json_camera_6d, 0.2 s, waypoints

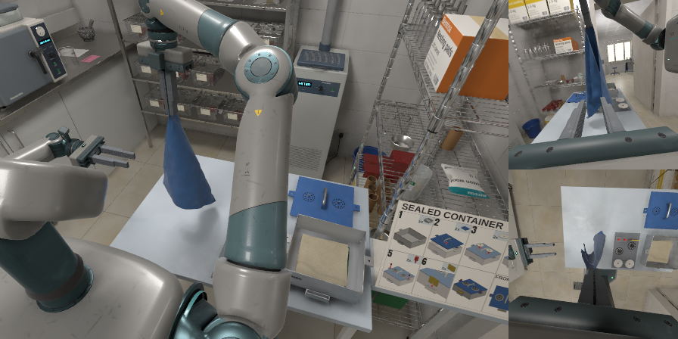R -227 -164 787, -7 80 60, 93 27 -25, 2. L -432 -33 981, 98 20 -4, -17 66 -73, 35. Base. Camera 912, 2 -74 -68
{"right": {"position": [-0.227, -0.164, 0.787], "rotation": [0.364, -0.541, 0.758, 0.929, 0.269, -0.254], "gripper": 0.002}, "left": {"position": [-0.432, -0.033, 0.981], "rotation": [0.119, -0.721, -0.682, -0.170, 0.662, -0.730], "gripper": 0.035}, "base": [0.000, 0.000, 0.000]}

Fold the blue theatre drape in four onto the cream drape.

{"right": {"position": [-0.226, -0.164, 0.786], "rotation": [0.182, -0.641, 0.746, 0.982, 0.155, -0.106], "gripper": 0.003}, "left": {"position": [-0.431, -0.030, 0.984], "rotation": [0.125, -0.720, -0.682, -0.170, 0.662, -0.730], "gripper": 0.035}, "base": [0.000, 0.000, 0.000]}
